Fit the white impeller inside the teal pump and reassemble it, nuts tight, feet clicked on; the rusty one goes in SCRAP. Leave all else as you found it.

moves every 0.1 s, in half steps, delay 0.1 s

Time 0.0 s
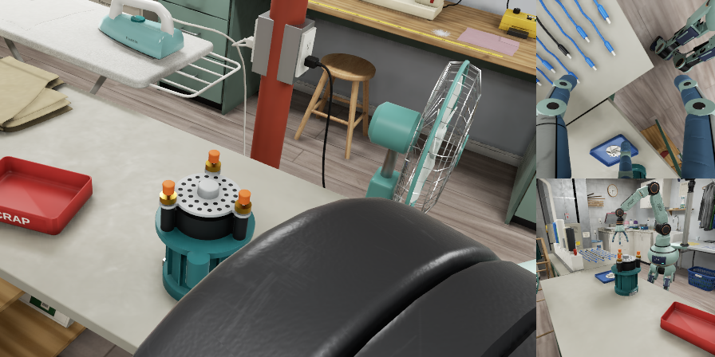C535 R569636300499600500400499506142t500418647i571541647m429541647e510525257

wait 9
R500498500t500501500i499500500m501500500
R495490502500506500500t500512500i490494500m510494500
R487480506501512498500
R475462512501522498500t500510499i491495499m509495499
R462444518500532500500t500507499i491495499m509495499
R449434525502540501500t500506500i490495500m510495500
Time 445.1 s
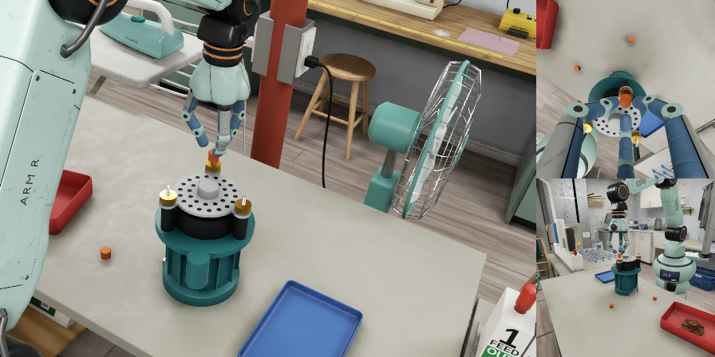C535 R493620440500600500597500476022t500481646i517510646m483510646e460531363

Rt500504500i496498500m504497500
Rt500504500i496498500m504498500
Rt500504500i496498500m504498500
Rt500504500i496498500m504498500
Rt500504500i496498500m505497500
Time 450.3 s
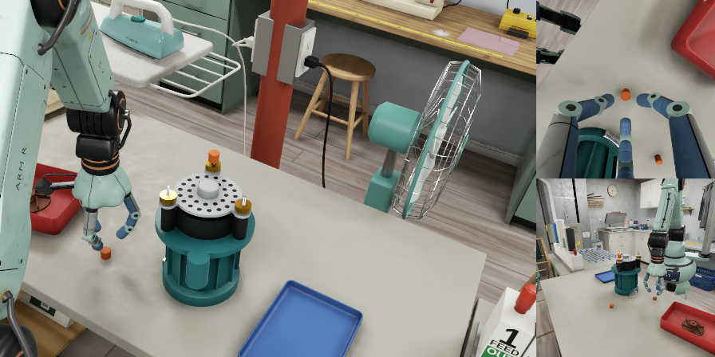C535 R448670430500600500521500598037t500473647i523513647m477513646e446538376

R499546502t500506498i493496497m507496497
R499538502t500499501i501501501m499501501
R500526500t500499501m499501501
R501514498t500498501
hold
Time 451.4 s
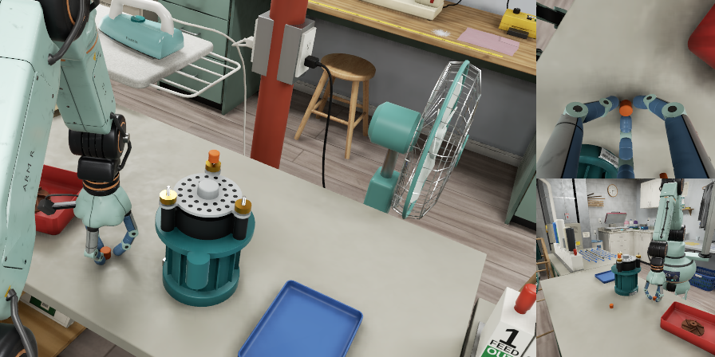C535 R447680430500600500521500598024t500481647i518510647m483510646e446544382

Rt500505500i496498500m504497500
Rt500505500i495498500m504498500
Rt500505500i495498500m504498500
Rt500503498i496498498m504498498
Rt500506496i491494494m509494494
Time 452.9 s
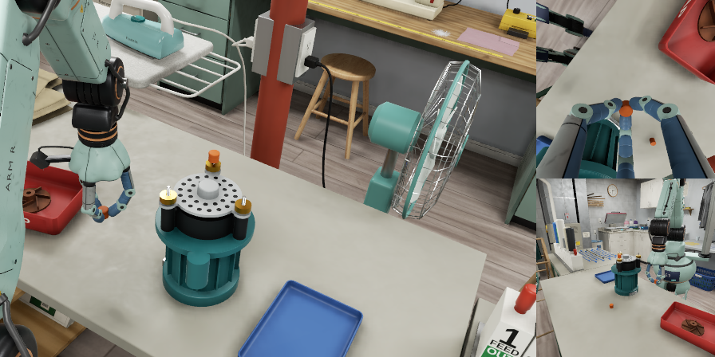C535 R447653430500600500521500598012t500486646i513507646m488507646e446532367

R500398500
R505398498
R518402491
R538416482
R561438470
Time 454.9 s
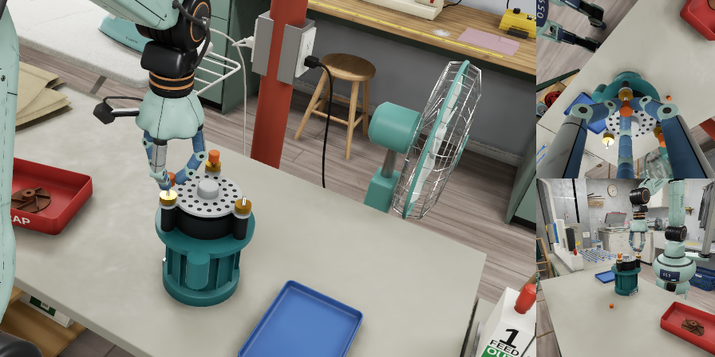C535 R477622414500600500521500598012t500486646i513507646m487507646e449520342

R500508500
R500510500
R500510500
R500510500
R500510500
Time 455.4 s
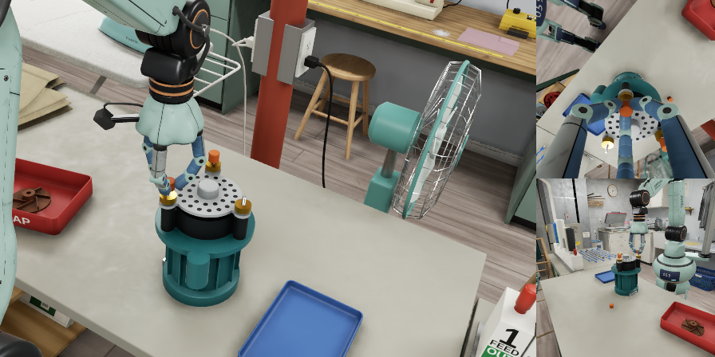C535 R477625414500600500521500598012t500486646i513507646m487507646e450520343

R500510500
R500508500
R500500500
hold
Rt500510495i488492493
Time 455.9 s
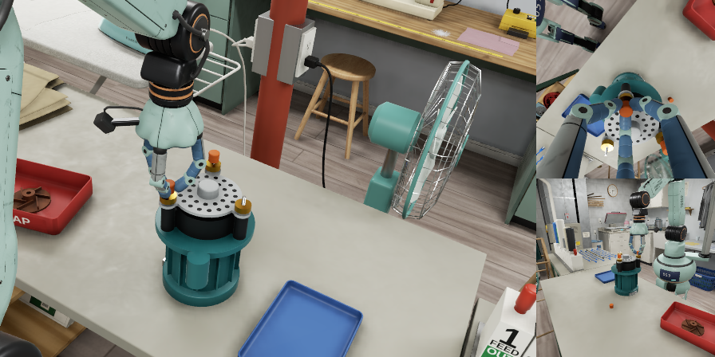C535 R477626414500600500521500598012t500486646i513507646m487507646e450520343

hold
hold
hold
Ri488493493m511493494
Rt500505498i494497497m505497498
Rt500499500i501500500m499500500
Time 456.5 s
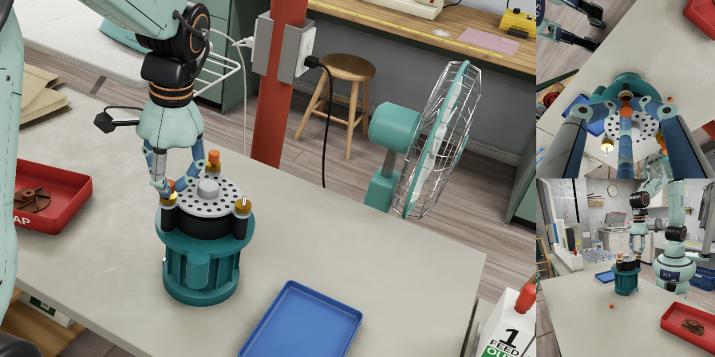C535 R477626414500600500521500598012t500486646i513507646m487507646e450520343

Rt500498500i502501500m498501500
Rt500496500i503502500m497502500
Ri502501500
Rm499501500
Rt500498500i501501500m499500500
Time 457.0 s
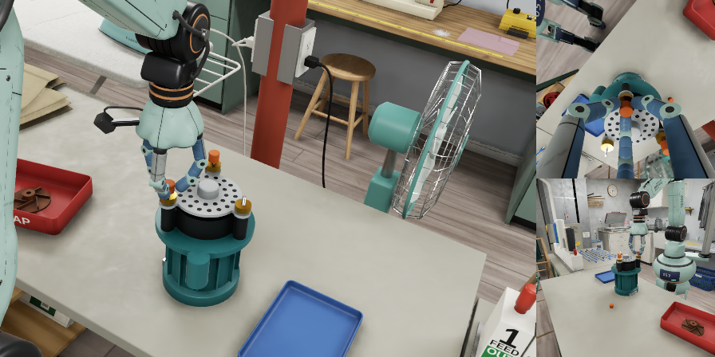C535 R477626414500600500521500598020t500482646i516509646m484509646e450521343

Rm499500500
R500494500
R500482500m499501500
R500476500
R500476500
R499482502
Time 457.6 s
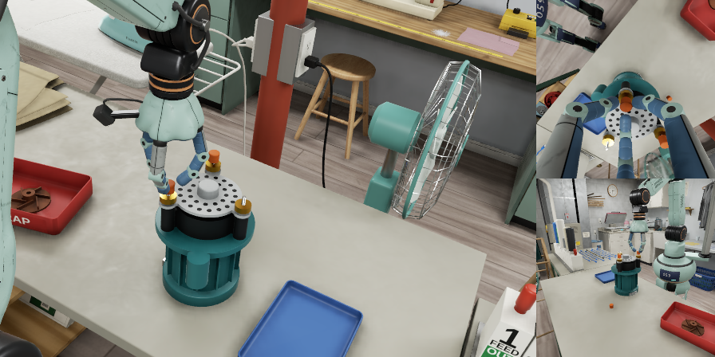C535 R477622414500600500521500598023t500481646i517510646m483510646e449520342

R500492500
R500498500
hold
Ri499500500
Rt500504500i496498500m504498500
hold
Rt500504500i496498500
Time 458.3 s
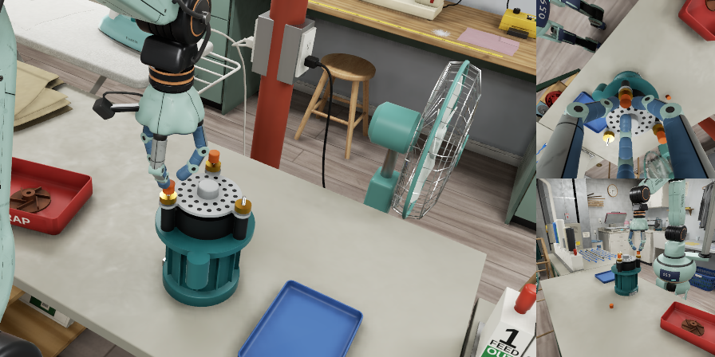C535 R477620415500600500521500598019t500483646i515509647m484509646e449520341

Rt500504500i496497500m504498500
Rt500504500i496497500m504498500
Rt500504500i496497500m504498500
Rt500504500i495498500m504497500
Rt500504500i495498500m504497500
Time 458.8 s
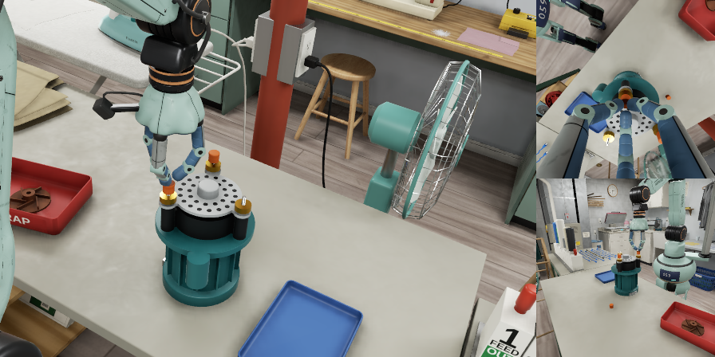C535 R477620415500600500521500598006t500489646i509505647m490506646e449520341

Rt500504500i495497500m504497500
Rt500504500m504498500
R500502500t500502500i498498499m502499499
R500506500t500504498i493496496m506497497
R500510500t500505498
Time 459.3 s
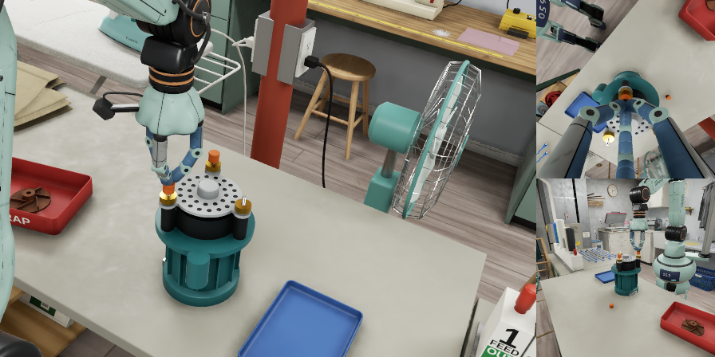C535 R477621415500600500521500598000t500492647i506504648m492504647e449520341

R500512500m506497497
R500514500
R500518500
R500520500t500507496i490495495m509496495
R501524498i491495496m508496496
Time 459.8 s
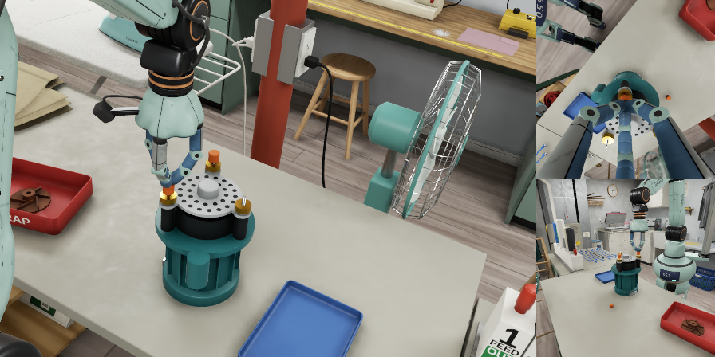C535 R477622415500600501521500598000t500492647i505503647m493503647e449520342

R501528498
R501500503
R500500500
Ri490494494m509496495
Rt500508496i489494493m510495494
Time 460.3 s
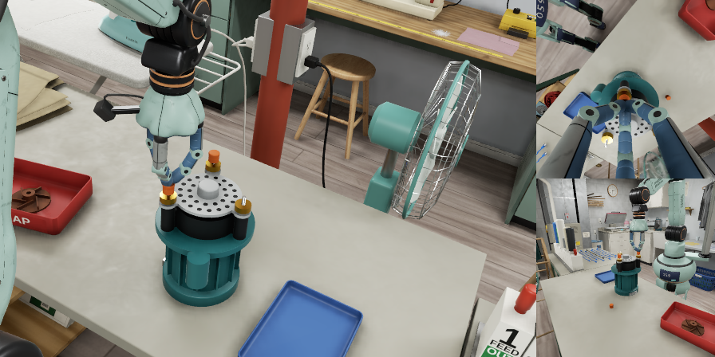C535 R477622415500600500521500598000t500492647i505503647m493503647e449520342

Rt500509496i488493493m512494494
Rt500510495i487492492m513494493
R501500498t500509495i488492492m512494493
R501490503500498500500t500501497i496497495m505498495
R504480514500496500500t500488500i510505499m491506499
R511482548500494500500t500481500i518510500m483510500
R517492580500492500500t500483501i517510501m484510501
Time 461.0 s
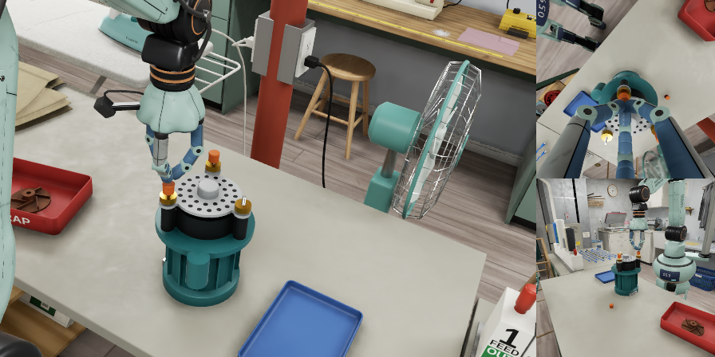C535 R477619416500600500520500598002t500489646i507503646m492504645e449520342

R522498601500492500500t500491500i511507501m490506501
R524500608500490500500
R524500608501490498500
R524504608501490498500
R524514606503488499500
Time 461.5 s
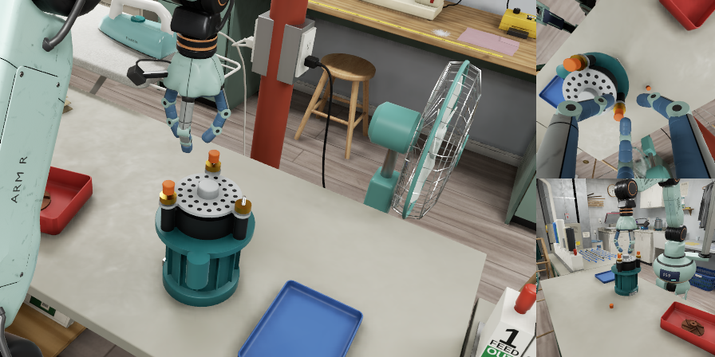C535 R483618439500600499513501599037t500473646i523513647m477513646e456530363

R522532601502488501500
R519558585502488501500
R513582566503486499500
R508600539503486499500
R502610518503488499500
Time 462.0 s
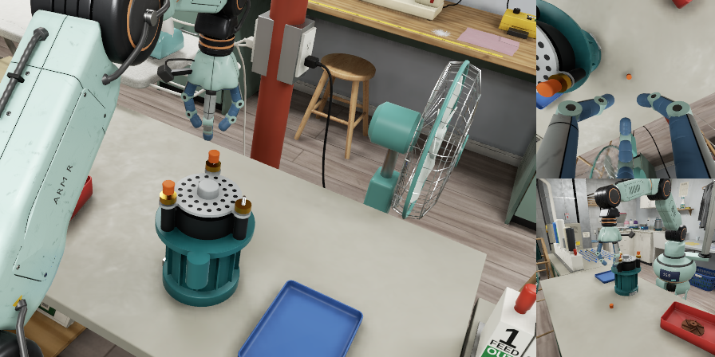C535 R489630466500600499500501600037t500473646i523514647m477513646e463550385

R501610504502490501500
R500610500502490501500
R502604501501492498500
R500590500501492498500
R500566500
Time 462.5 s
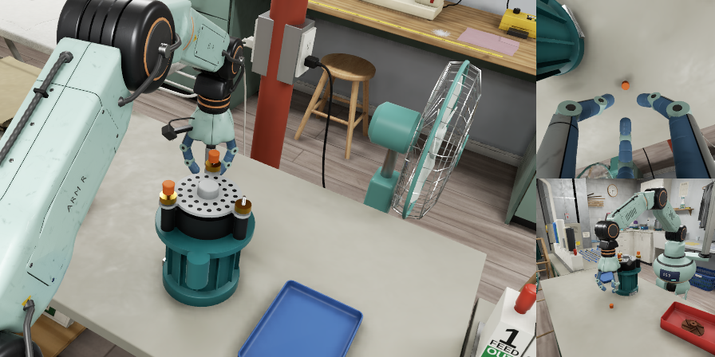C535 R490659468500600500491500600038t500473646i523514647m477513646e465561393

R500538500502496501500
R500516500
R500504500500500500500
hold
hold
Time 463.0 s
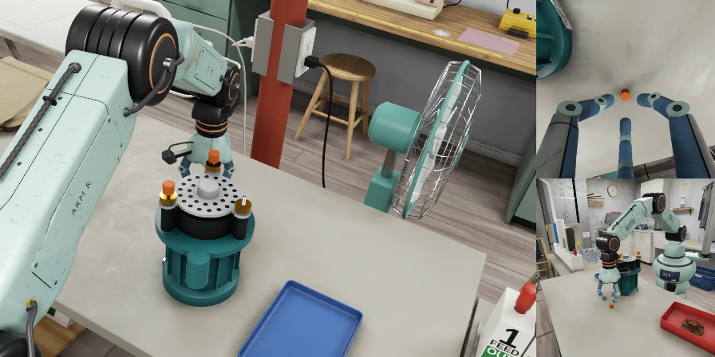C535 R490669468500600500487500599038t500473646i523514647m477513646e466566395

R500508500i498499499m501500500
R500520500t500505499i493496498m506497498
R500536500t500503500i498499500m502499500
R500546500t500505498i493496497m507496497
R500538500t500499501i501500501m499501501
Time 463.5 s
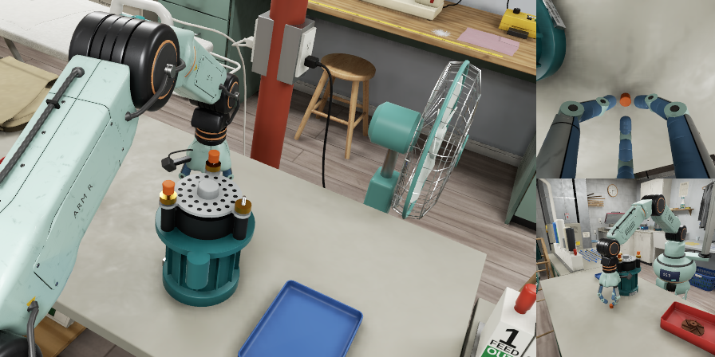C535 R490675468500600500488500599030t500476646i520511646m480511646e466568396

R500526500t500499501i502501501
R500512500
R500506500
hold
hold
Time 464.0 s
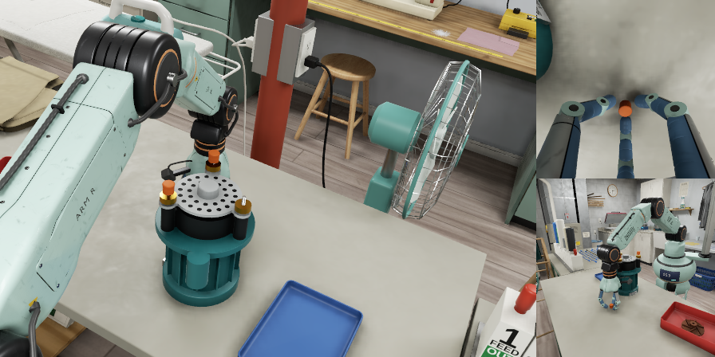C535 R490680468500600500488500599032t500476647i521512646m480512646e467571398

Rt500505500i496498500m504497500
hold
Rt500505500i496498500m504497500
Rt500505500i496498500m504498500
Rt500505500i496498500m504498500
Rt500505500i496497500m505498500
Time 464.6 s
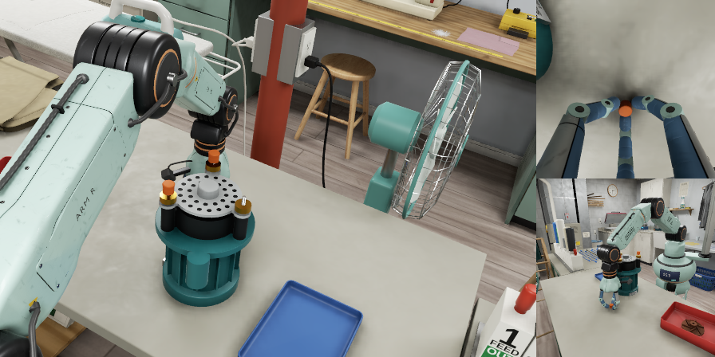C535 R490680468500600500488500599019t500483647i516509647m485509647e467571398

Rt500505500i496497500m505497500
Rt500502499i498499499m502498499
Rt500505497i492496496m507496496
Rt500509494i487493492m512493492
R500498500t500511495i486492492m514492492
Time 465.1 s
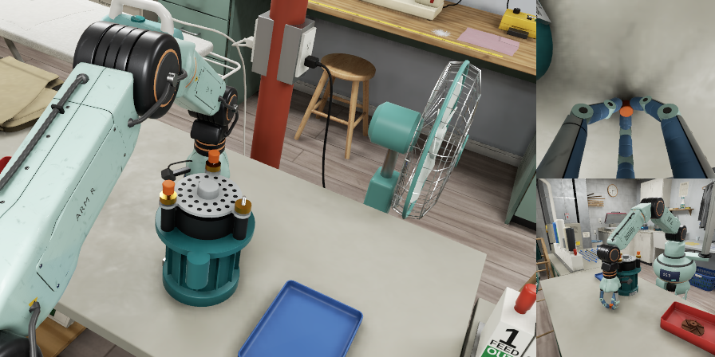C535 R490680468500600500488500599013t500486646i513508647m487507647e467571398

R500486500t500510495
R500468500m512493493
R500442500
R500416500
R500398500
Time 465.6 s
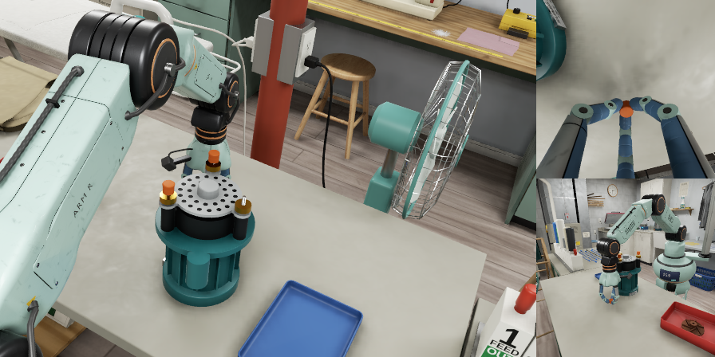C535 R490671468500600500488500599012t500487646i513507646m488507646e466567396

R501390498
R501388498
R501388498
R502390494
R505392485
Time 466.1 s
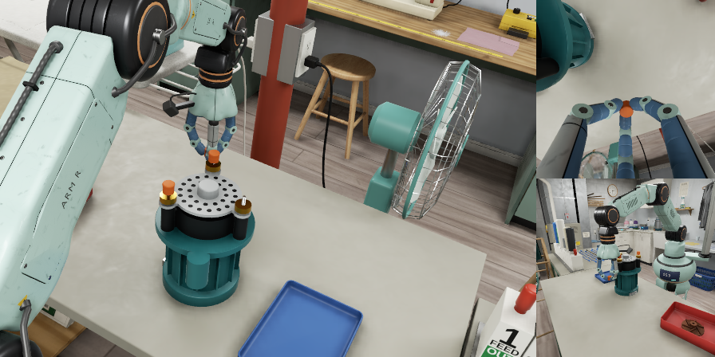C535 R490641468500600500488500599012t500487646i513507646m488507646e464555389

R511402463
R519418439
R527442416
R532468401
R535488394
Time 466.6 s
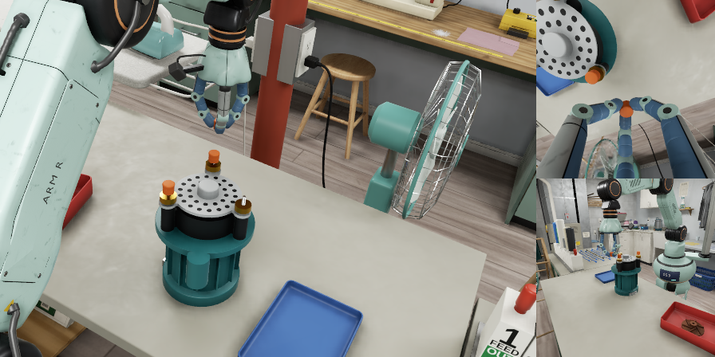C535 R494619453500600501488499599012t500487646i513507646m488507646e463540375

R535496394
R535500394m513494493
R534502395
R532502401
R528504414
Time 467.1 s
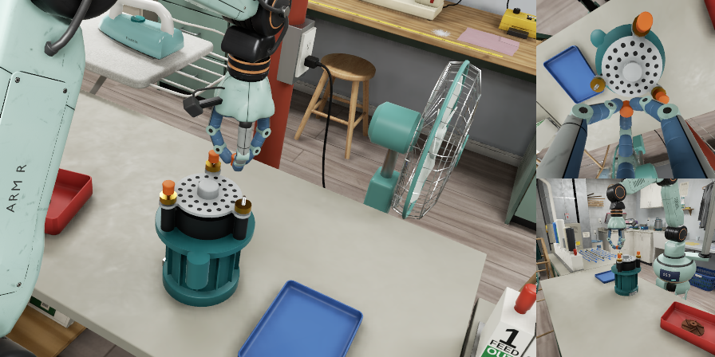C535 R503619424500600501488499599012t500487646i513507646m488507646e460527355

R519514445
R509522475
R504516495
R503506499
hold
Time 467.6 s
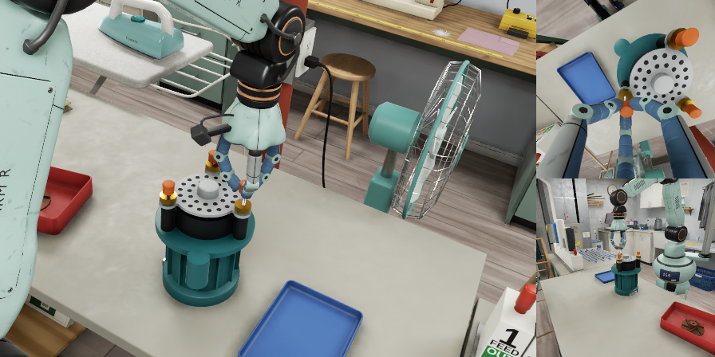C535 R507622414500600500488500599012t500487646i513507646m488507646e459524349

R498500499
hold
hold
hold
R502502501
R503504499
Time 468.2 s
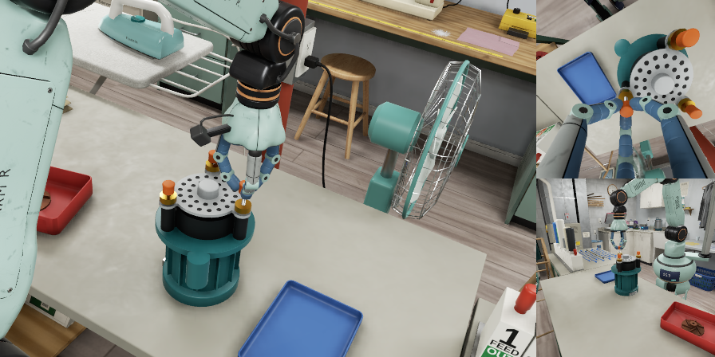C535 R507622413500600500488500599012t500487646i513507646m488507646e459524349

R501506498
R500508500
R500510500
R500510500
R500510500
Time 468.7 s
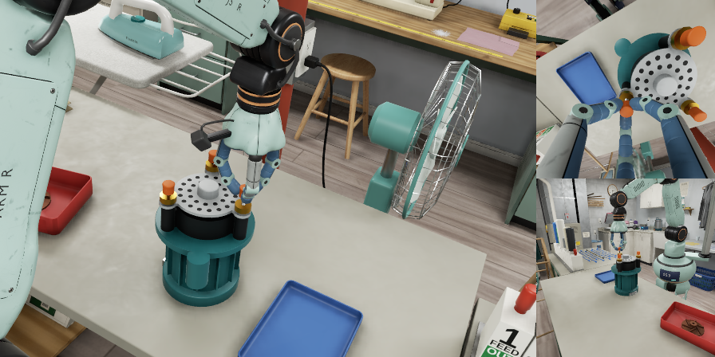C535 R507624413500600500488500599012t500487646i513507646m488507646e459524350

R500510500
R500510500
R500508500
hold
hold
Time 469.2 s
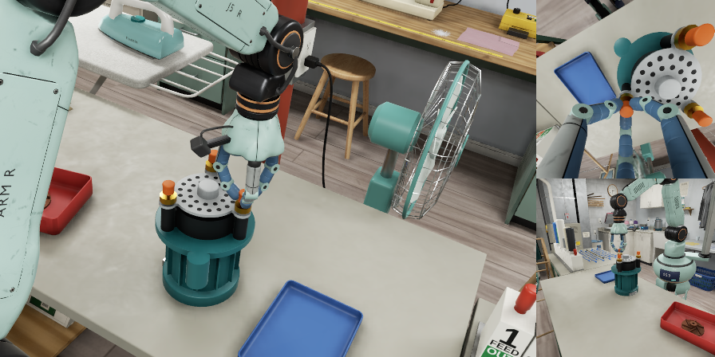C535 R507626413500600500488500599012t500487646i513507646m488507646e460524351

Rt500504498i493496496m507497497
Rt500499500i499500500m501500500
Rt500498500i502501500m498501500
Rt500497500i503502500m497502500
hold
Rt500498500
Rt500498500m498501500
Rt500498500
R499494502
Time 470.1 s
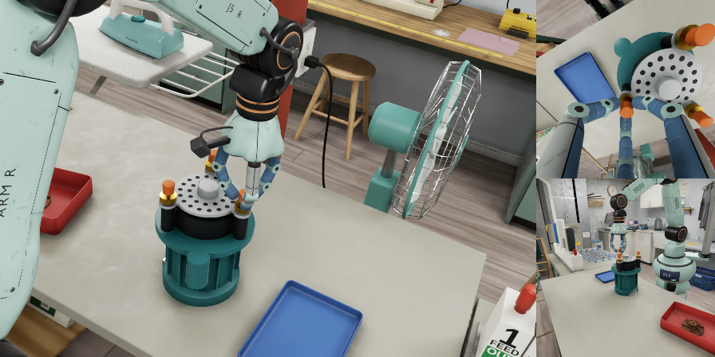C535 R507626413500600500488500599020t500483646i516509646m485509646e460524351

R499482502
R498474499
R498472499
R499480502
R499490502
